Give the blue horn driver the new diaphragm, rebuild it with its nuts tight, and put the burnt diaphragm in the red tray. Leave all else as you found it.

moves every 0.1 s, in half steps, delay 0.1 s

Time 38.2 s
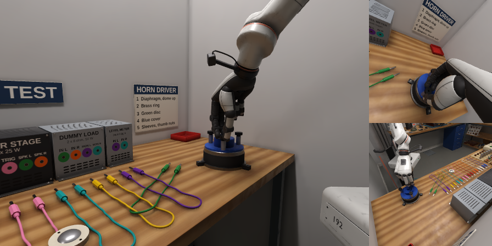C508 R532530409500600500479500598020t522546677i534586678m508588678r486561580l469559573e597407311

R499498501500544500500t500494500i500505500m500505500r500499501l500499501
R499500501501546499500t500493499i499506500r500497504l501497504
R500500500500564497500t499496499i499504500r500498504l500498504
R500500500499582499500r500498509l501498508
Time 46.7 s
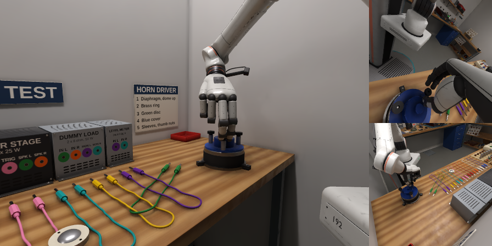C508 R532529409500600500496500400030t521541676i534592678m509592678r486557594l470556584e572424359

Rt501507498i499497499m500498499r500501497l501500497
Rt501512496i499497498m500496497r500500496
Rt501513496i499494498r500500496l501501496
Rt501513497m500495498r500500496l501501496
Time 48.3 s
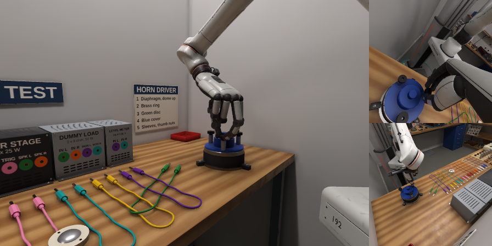C508 R532529410498600500566501425017t522547676i533585677m509586676r486560580l469559573e563424354

R502498496500386497500
R503498497501386499500
R503496497501386499500
R503496497501388499500
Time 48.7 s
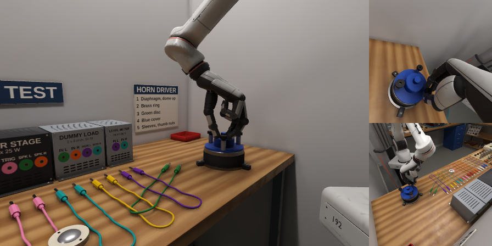C508 R532529409499600499599501514017t522547676i533585677m509585677r485561580l469559573e567416339

R503498497503388500500t499513496
R503498497503392500500
R503498497503398500500
R503498500501406501500
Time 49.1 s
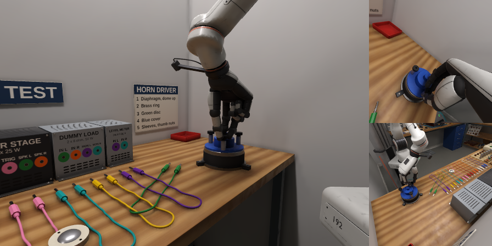C508 R532529409500600499555501583017t522547676i533585677m509586677r485561580l469559573e583409324

R503498500501424501500
R503496500501442501500
R503498500501452501500
R503498500500452503500
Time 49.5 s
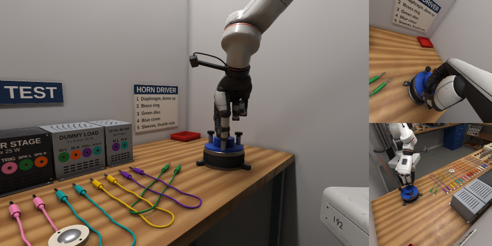C508 R532529409501600499501501600017t522548676i533586677m509586677r485561580l469559573e595407314

R501498499500456503500
R501498501501472501500t498511496
hold
R501498501501498501500
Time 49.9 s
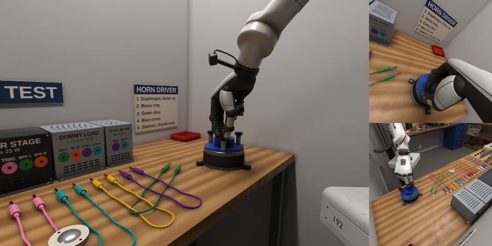C508 R532529409501600499473501596017t522548676i533586677m509586677r485561580l469559573e597407311

hold
hold
R501496501t498510498
Rt499504499i500498500m500499500
R501496501t500499500i500501500m500501500
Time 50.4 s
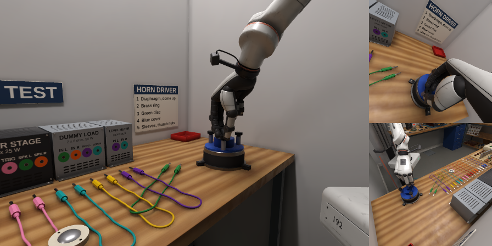C508 R532529409500600500470500596018t522547676i533586677m509587677r485561580l469559573e598407310

Ri500501500m500501500
Rt500498500i500502500m500502500
Rt500498500i500502500m500503500
Ri500502500
R500500500t500498500m500502500r500499501l500499501
Rt500497500i500502500m500502500r501496504l501497504
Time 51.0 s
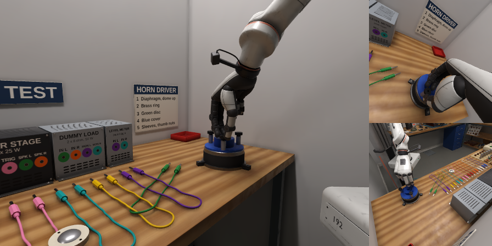C508 R533529409500600500471500596024t522545676i533589677m509589677r485561580l469559573e598407310

R499502499t500497501i500502501m500502501r500497509l501496505
Rt499497501i500502501m500502501r500500507l501498507
Ri500502500r500500504
Ri500501500r500500503l501500503
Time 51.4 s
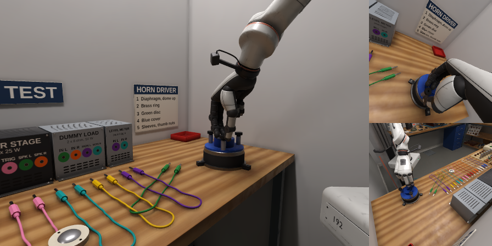C508 R532529409500600500471500596030t522541677i533592678m509592678r486558587l469555578e598407310

Rr500500503l501500502
R500498500500502500500r500500503l501500503
R500498500500518500500r500500503
R500500500500536500500l500500502
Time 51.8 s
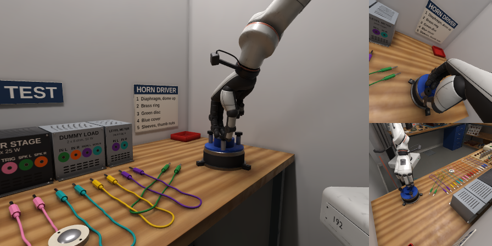C508 R532529409500600500471500596032t521540677i533593678m509593678r486558591l470555582e598407310

R500500500500544500500r500499502
R500498500501546499500
R500500500501548499500
R500500500499564499500
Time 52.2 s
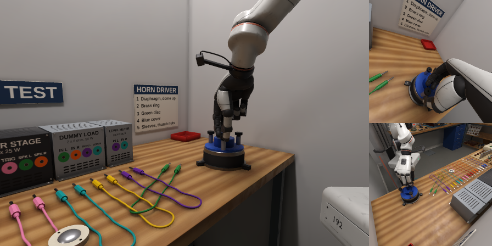C508 R533529409500600500501500600032t521540677i533593678m509593678r486557594l469555584e595407313

R500500500499582499500
R497500500500598497500
R497502500500604497500
R500504500499608499500
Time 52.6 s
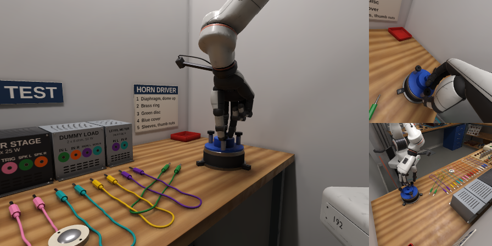C508 R533529409499600501557500582032t521540677i533593678m509593678r486557594l470555584e584409323

R501502499497614500500
R501502499496614498500
R501502499496616498500
R500504500497616500500
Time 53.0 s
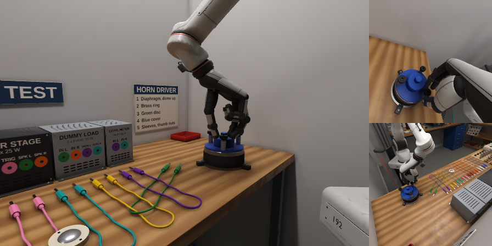C508 R533529409500600501599500512032t521540677i533593678m509593678r486557594l470555584e567416338

R500502500499612501500
R501502499499612501500
R501500499499614501500
R501500499497614503500
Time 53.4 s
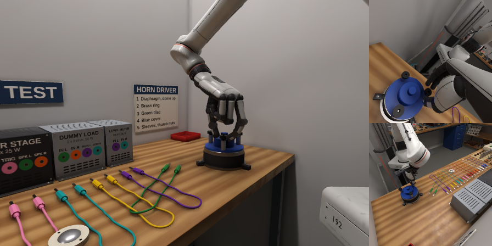C508 R532529409501600501573500432032t521540677i533593678m509593678r486557594l470555584e563424354

R503498497498614504500
R501496499500592503500
R501496499500548503500
R500498497500512506500
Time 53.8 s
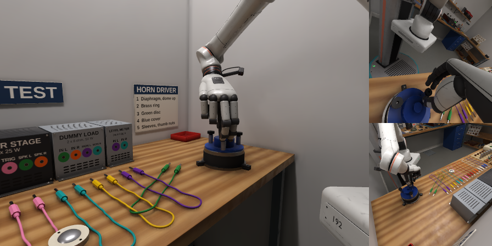C508 R533529409502600500501500400032t521540677i533593678m509593678r486557594l470555584e570425359

hold
R501498499
Rt500506500i500495500m500495500
hold
